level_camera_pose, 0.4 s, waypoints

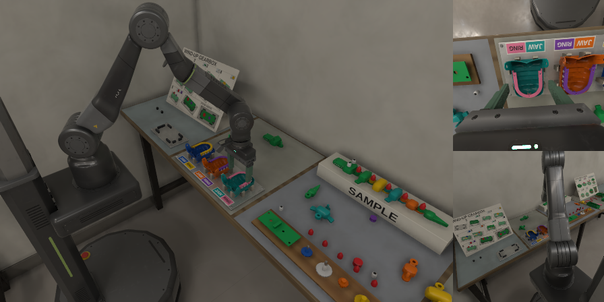R 36 733 839, 0 100 0, -63 0 78, 83. Base. Camera 815, -1 61 80, 100 1 0
R509683460500600500437500578083 B500500500

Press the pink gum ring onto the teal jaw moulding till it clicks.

R502667454500600500437500578083
